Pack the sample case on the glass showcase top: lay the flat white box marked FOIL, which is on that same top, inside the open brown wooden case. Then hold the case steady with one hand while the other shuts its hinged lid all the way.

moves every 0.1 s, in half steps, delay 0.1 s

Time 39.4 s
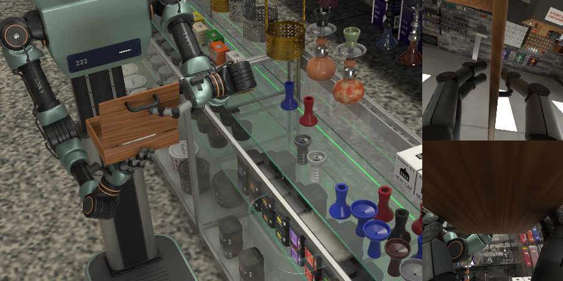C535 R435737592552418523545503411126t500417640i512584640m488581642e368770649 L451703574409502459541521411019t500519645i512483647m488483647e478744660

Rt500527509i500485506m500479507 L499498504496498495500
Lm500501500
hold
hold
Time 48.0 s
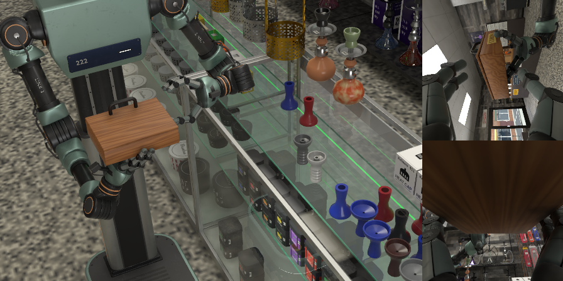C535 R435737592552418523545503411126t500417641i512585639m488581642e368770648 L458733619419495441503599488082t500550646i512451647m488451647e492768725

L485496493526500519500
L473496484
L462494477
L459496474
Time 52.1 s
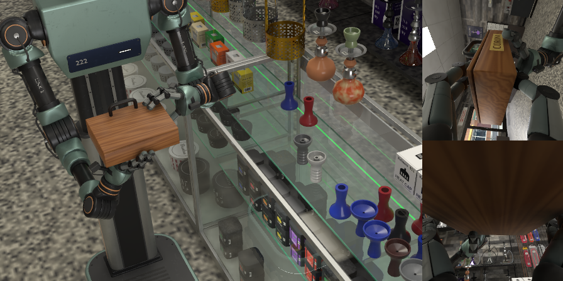C535 R435736592552417523544503410126t500407633i512597632m488591636e368770648 L444732609419496441492600504046t500532645i512469647m488469646e468775707

Rt500496497i500503497
Ri500499501
Rt500501501i500496503
Ri500495504
hold
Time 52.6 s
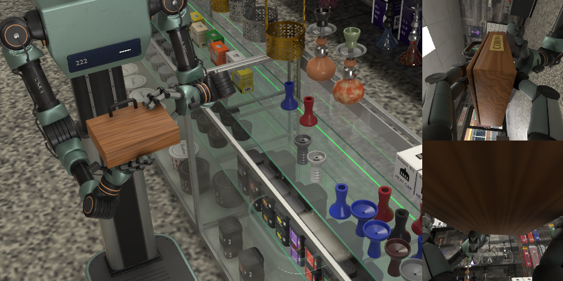C535 R435736592552418523545503411126t500400628i512603628m488599631e368770648 L444732609419496441492600504046t500532645i512469647m488469646e468775707

hold
R487514498
R475532494 L499496504
R460540489498500505500 L505490509496502501500
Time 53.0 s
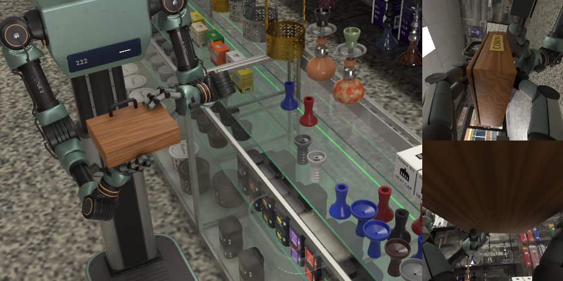C535 R433739592552418523545503411126t500401628i512600631m488599631e368770648 L444732609419496441492600504046t500532645i512469647m488469646e468775707

R449538488495500510500 L510480518496506501500
R441532489494500513500 L516470528497506499500
R439526490493500515500 L521468537497506499500
R451516492494500513500 L532484544496500499500
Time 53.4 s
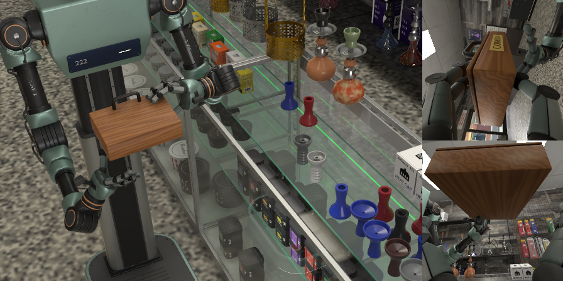C535 R423747588558422526544503410126t500401628i512599631m488599631e360771645 L447728613418497444493600505046t500531645i512469647m488469647e475774709

R465510496495500510500 L544506548496490499500
R484504502 L549530544496482499500
L551546537496476499500
L551558531496472499500
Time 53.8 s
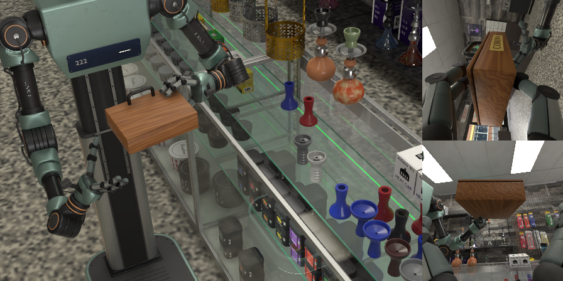C535 R417749587562427528544503410126t500401628i512599631m488599631e352771643 L455730620421498439495600503046t500531645i512469647m488469647e492768727

L548564528496470501500
L544564523496470501500
L541564521497468499500i500524493m500524493
L539560520497468499500
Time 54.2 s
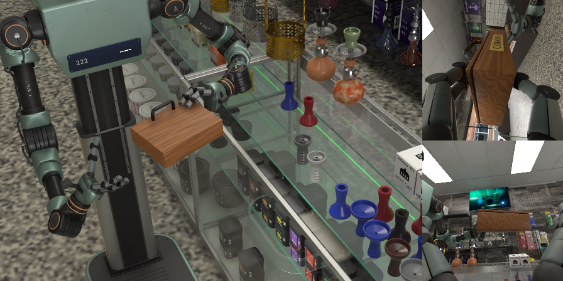C535 R417749587562427528544503410126t500401628i512599631m488599631e353771643 L468746626438498422495600501046t500531645i512469647m488469647e501755750

L539562520496468499500
L538562518496470499500
L538562518497468497500
L534558520497468497500
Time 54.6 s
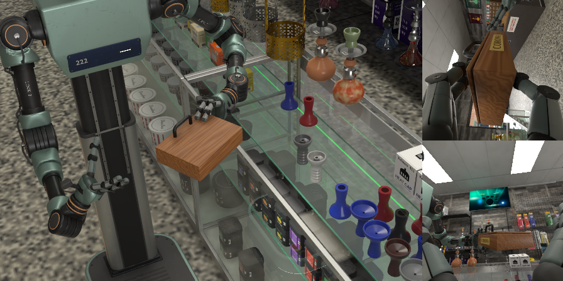C535 R417749587562427528544503410126t500401628i512599631m488599631e353771643 L478760630457498410496600500046t500531645i512469647m488469647e498751761

L532558518496470499500
L531556517496470499500
L531556517497468497500
L532554518497468497500
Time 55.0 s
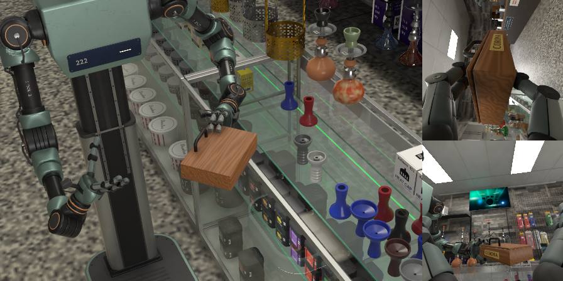C535 R417749587562427528544503410126t500401628i512599631m488599631e353771643 L486773633479498402497600498046t500531645i512469647m488469647e488754766

L531552517497470497500
L529552517495470498500
L529550517495468498500
L527548518497468497500
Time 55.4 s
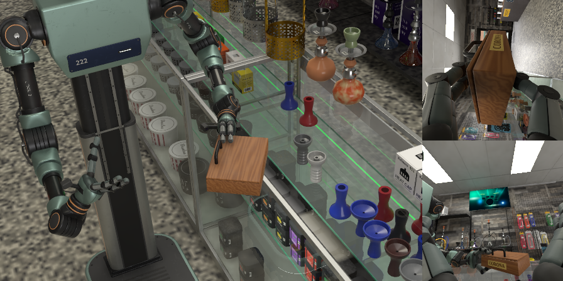C535 R417749587562427528544503410126t500401628i512599631m488599631e353771643 L494786636502497400499600497046t500532645i512469647m488469647e475759767

L527548518497468497500
L527548518497468497500
L527544518497470497500
L526544519497470497500
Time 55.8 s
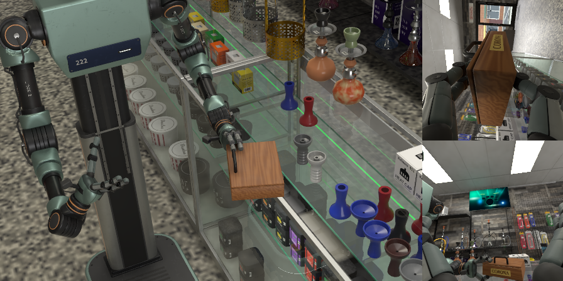C535 R417749587562427528544503410126t500401628i512599631m488599631e353771643 L501797640525496403500600496046t500532645i512469647m488469647e463764765

L526540520497468497500
L524540521499468496500
L522538522499468496500
L521534522497468497500
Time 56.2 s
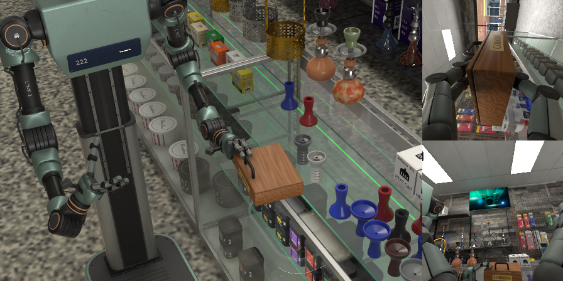C535 R417749587562427528544503410126t500401628i512599631m488599631e353771643 L506805644543496410502600496046t500532645i512469647m488469647e455767760

L519532523497470497500
L516528522499474496500
L516524522499476496500
L514518521499478496500
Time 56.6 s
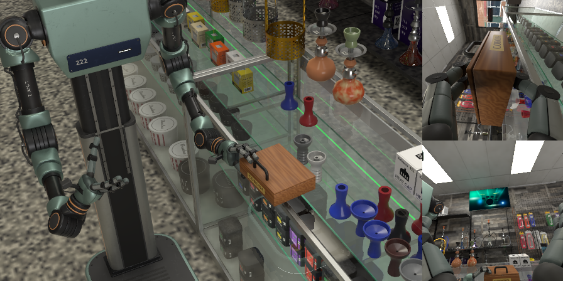C535 R417749587562427528544503410126t500401628i512599631m488599631e353771643 L512814649563495423504600496046t500532645i512469647m488469647e449770754

L510514518497482497500
L507512514497488499500
L506510511499494498500
hold
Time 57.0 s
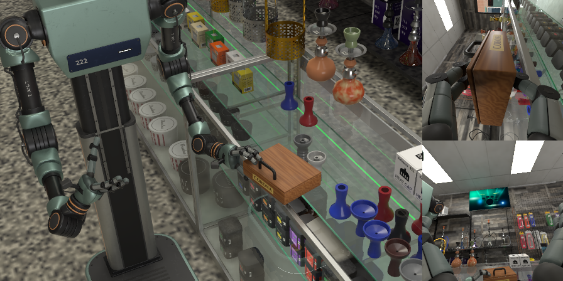C535 R417749587562427528544503410126t500401628i512599631m488599631e353771643 L515818653572494430504600496046t500532645i512469647m488469647e447772751

L499498503499498496500
hold
L498496501499500496500
L499496503
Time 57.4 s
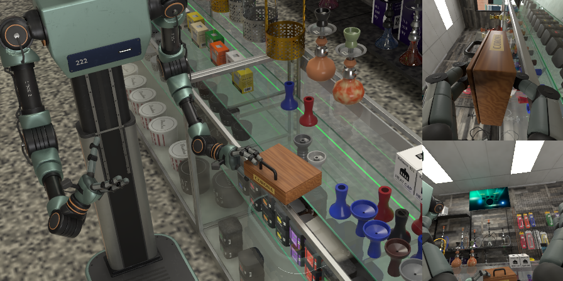C535 R417749587562427528544503410126t500401628i512599631m488599631e353771643 L515818653572494431505600496046t500532645i512469647m488469647e447772750

hold
L499496503499500496500
hold
hold
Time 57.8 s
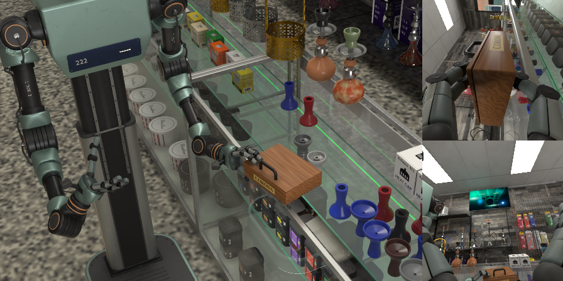C535 R417749587562427528544503410126t500401628i512599631m488599631e353771643 L515819653572494431505600496046t500532645i512469647m488469647e447772750

R496498501
hold
hold
hold
L499506503
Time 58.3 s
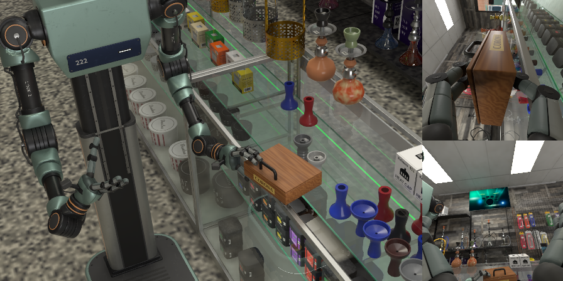C535 R417749587562427528544503410126t500401628i512599631m488599631e353771643 L515819653572494431505600496046t500532645i512469647m488469647e447772750

L501516504497498499500
L504524505
L504524505
L503520503
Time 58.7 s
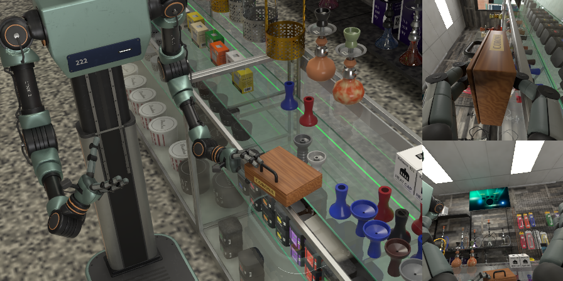C535 R417749587562427528544503410126t500401628i512599631m488599631e353771643 L515822653573494432505600496046t500532645i512469647m488469647e448773747

L501516502499498498500
L499512503
L497510503
hold
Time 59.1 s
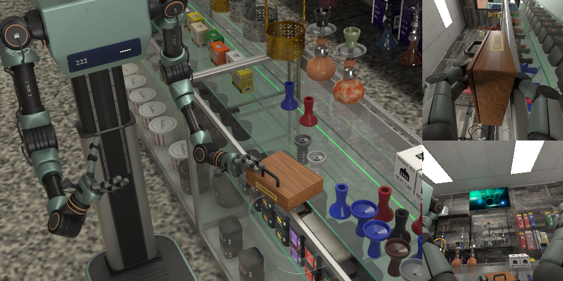C535 R417749587562427528544503410126t500401628i512599631m488599631e353771643 L516827654573494432505600496046t500532645i512469647m488469647e449774744

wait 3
L498496501t500472491i500524492
hold
hold
L498498501500500500500t500485496i500513497m500512497
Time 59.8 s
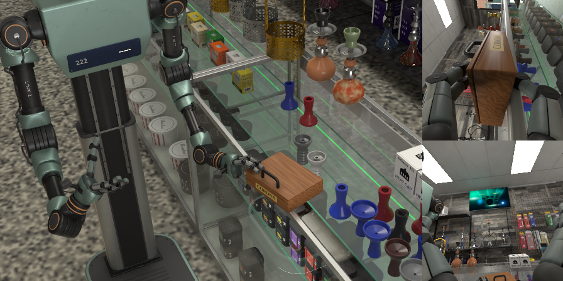C535 R417749587562427528544503410126t500401628i512599631m488599631e353771643 L516828654573494432505600496046t500532645i512469647m488469647e449774744

Lt500499500i500500501m500500501
Lt500501500i500498500m500498500
Lt500502500i500497500m500497500
Lt500503500i500496500m500496500
Lt500507500i500492500m500492500
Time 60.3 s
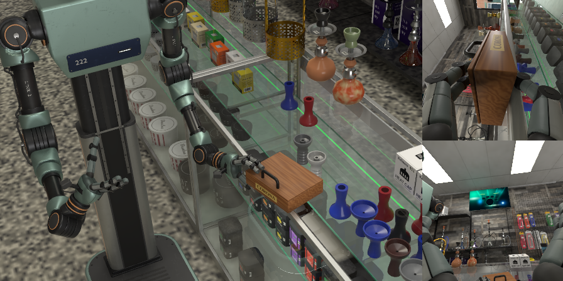C535 R417749587562427528544503410126t500401628i512599631m488599631e353771643 L516828653573494432504600496050t500534645i512467647m488467647e449774744

Lt500514500i500488500m500488500
Lt500511500
hold
Lt500501500
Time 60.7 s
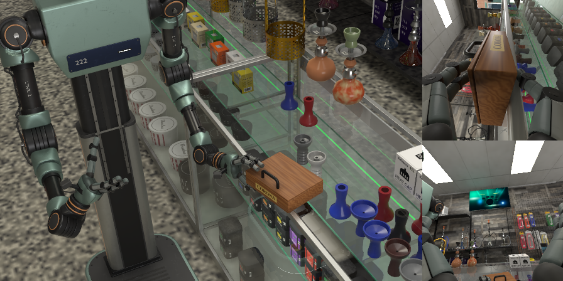C535 R417749587562427528544503410126t500401628i512599631m488599631e353771643 L516828653573494432505600496072t500546645i512457647m488457647e449774743

hold
hold
L487498494
L472498487502500499500
L465498478504500499500
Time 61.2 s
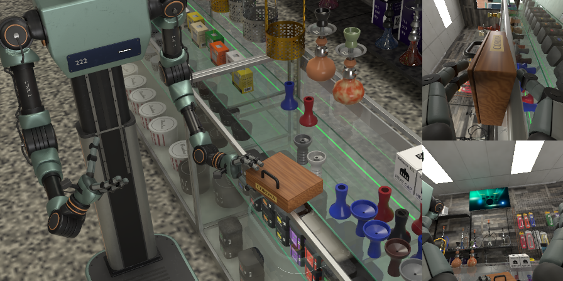C535 R417749587562427528544503410126t500401628i512599631m488599631e353771643 L516828653573494432505600496075t500547645i512454647m488455647e449774743

L465500472508498499500
L470502462512496498500
L480508454518494498500
L499516448527492499500
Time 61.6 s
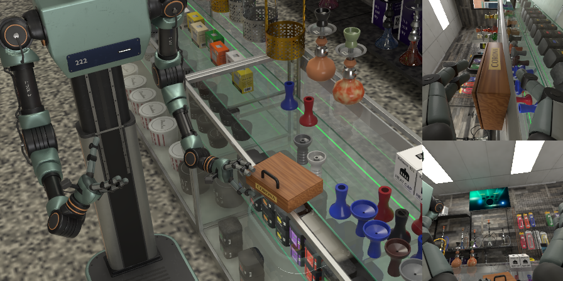C535 R417749587562427528544503410126t500401628i512599631m488599631e353771643 L508828647574497433506600502075t500547645i512454647m488454647e443775739

L515524446532490501500
L529532445535488503500
L539536448535488504500
L543538453534488507500
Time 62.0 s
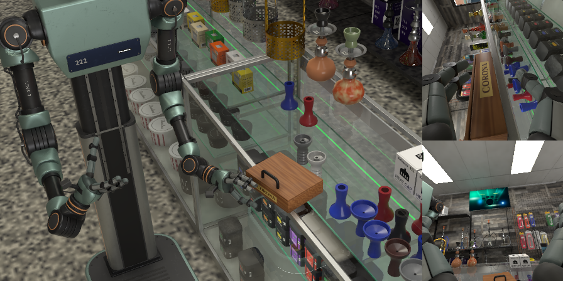C535 R417749587562427528544503410126t500401628i512599631m488599631e353771643 L511834635579511440505597524075t500547645i512454647m488454647e443777728

L542538458533486510500
L537534466534484511500
L531528472532486514500
L524522479533486516500
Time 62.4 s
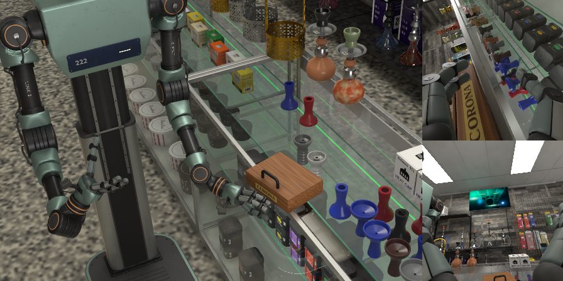C535 R417749587562427528544503410126t500401628i512599631m488599631e353771643 L520842626583529453496588547075t500547645i512454647m488454647e449777714

L519516483533486516500
L511508488531486517500
L504502494531486517500
L499492498532486514500
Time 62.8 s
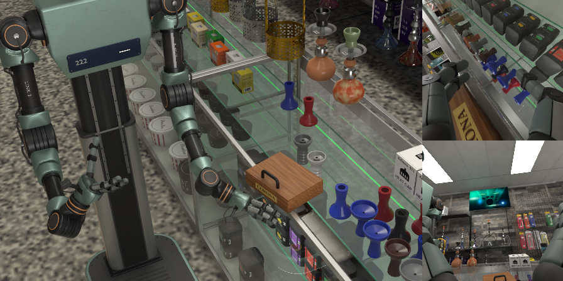C535 R417749587562427528544503410126t500401628i512599631m488599631e352771643 L524847622583547470481574564075t500547645i512454647m488454647e453776703

L496486501532486514500
L492482503532488514500
L491478505532488514500
L488472508534488513500
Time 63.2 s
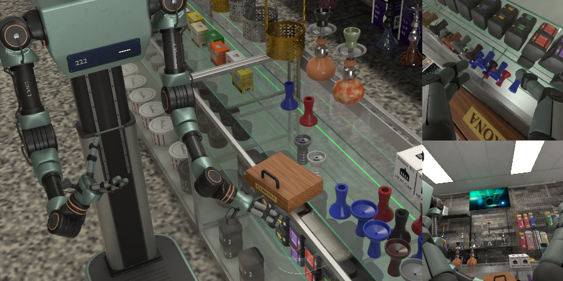C535 R417749587562427528544503410126t500401628i512599631m488599631e352771643 L523845622579560491468555577075t500547645i512454647m488454647e454774696

L485466512534488511500
L483464512534488511500
L483462512534488511500
L482458515534490511500
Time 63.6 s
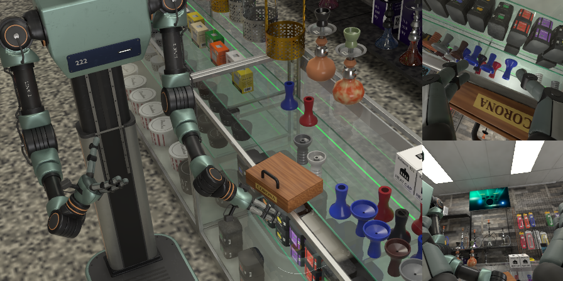C535 R417749587562427528544503410126t500401628i512599631m488599631e352771643 L520839625573567513457531585075t500547645i512454647m488454647e455771688

L480458516533490510500
L482460515530490508500
L485464512526492508500
L489474510519494506500
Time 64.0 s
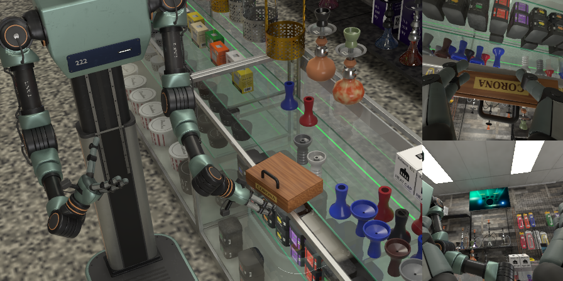C535 R417749587562427528544503410126t500401628i512599631m488599631e352771643 L516831628567567534449507586075t500547645i512454647m488454647e456767681

L493480509514496504500
hold
L499494503
hold
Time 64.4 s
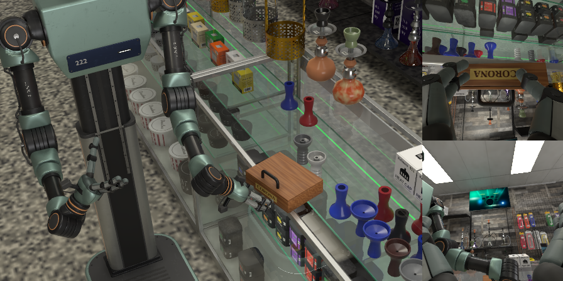C535 R417749587562427528544503410126t500401628i512599631m488599631e352771643 L514827629563565542447496585075t500547645i512454647m488454647e456766678

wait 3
L501498504
L501500504
L501500504
hold
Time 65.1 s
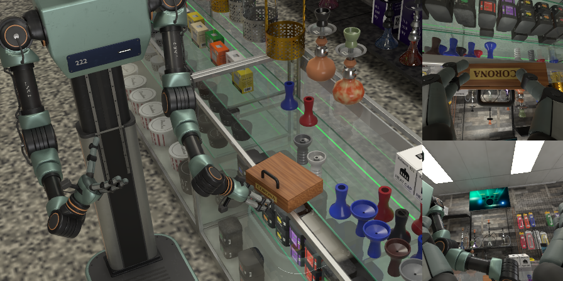C535 R417749587562427528544503410126t500401628i512599631m488599631e352771643 L514827629563565543447496585075t500547645i512454647m488454647e456766678

hold
hold
L508496510
L516496516
L519496519
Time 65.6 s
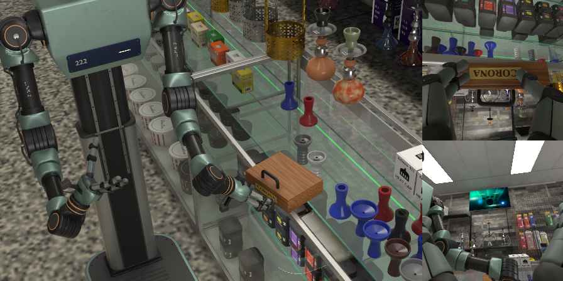C535 R417749587562427528544503410126t500401628i512599631m488599631e352771643 L516827630563565543447496585075t500547645i512454647m488454647e457766679

L519496519499500498500
L522498522499502496500
L528500526498504494500
L535500532498504494500
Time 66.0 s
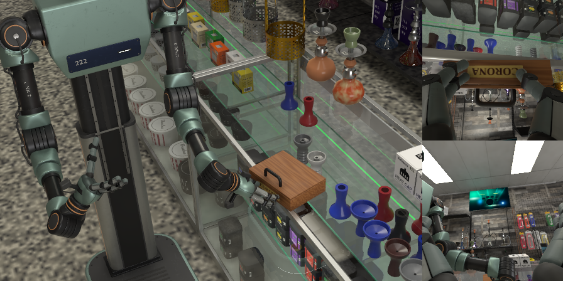C535 R417749587562427528544503410126t500401628i512599631m488599631e352771643 L520826634565564542448498585076t500547645i512454647m488454647e458768682

L542502536497504492500t500501501
R501498504 L548502540495506493500
L551502542495506491500
L551502543495506491500
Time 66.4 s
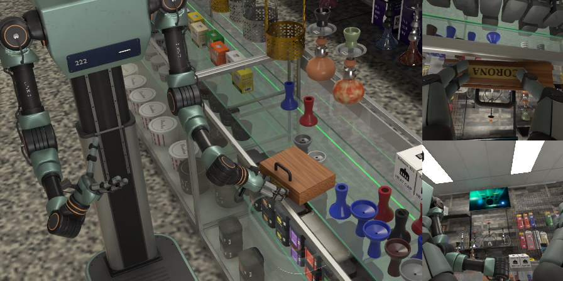C535 R417749587562427528544503410126t500401628i512599631m488599631e352771643 L529827641569562538451502587077t500548646i512454647m488454647e460771690

L550502540495506491500
L552504539495506491500t500499499
L551504537495504491500m500500499
L545502533495504493500
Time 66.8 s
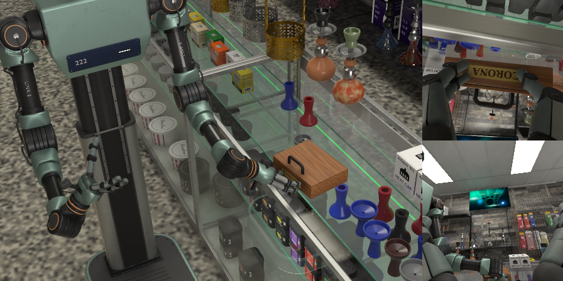C535 R417749587562427528544503410126t500401628i512599631m488599631e352771643 L540828649574558533454508589076t500547646i512454647m488454647e464774699

L537500527496504495500
L529498522497504497500
L521498516497502497500
L510498509
